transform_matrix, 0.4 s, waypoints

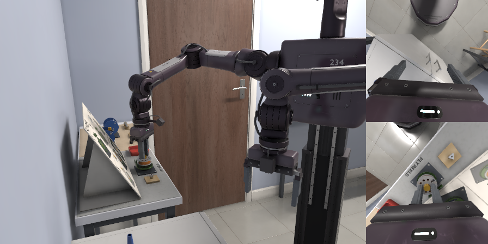R 343 -592 68, 0 1 -100, 97 26 0, 21. L 442 -45 115, 0 0 -100, 0 100 0, 110. Base. Camera 1081 155 486, -77 -57 -27, -59 81 -2
right matrix: -0.257 0.966 -0.004 0.343 0.966 0.257 0.006 -0.592 0.006 -0.002 -1.000 0.068; gripper: 0.021
left matrix: -1.000 0.000 -0.002 0.442 0.000 1.000 0.002 -0.045 0.002 0.002 -1.000 0.115; gripper: 0.110
base: 0.000 0.000 0.000

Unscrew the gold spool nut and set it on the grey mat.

right matrix: -0.261 0.965 -0.002 0.343 0.965 0.261 0.004 -0.592 0.004 0.000 -1.000 0.068; gripper: 0.000
left matrix: -1.000 0.000 -0.003 0.442 0.000 1.000 0.002 -0.045 0.003 0.002 -1.000 0.115
base: 0.000 0.000 0.001
